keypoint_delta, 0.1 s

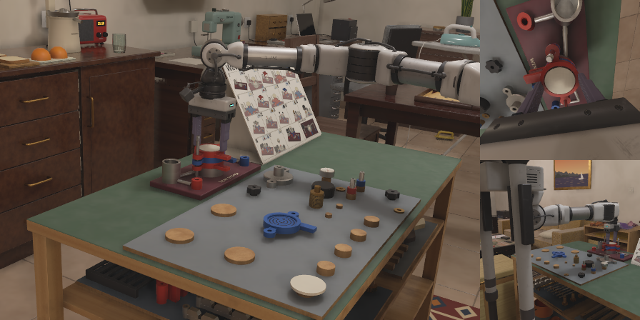R -51 403 1380, 0 100 0, -86 0 51, 68. Base. Camera 497, 2 31 95, 100 -6 0

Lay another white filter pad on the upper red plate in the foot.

R500491499
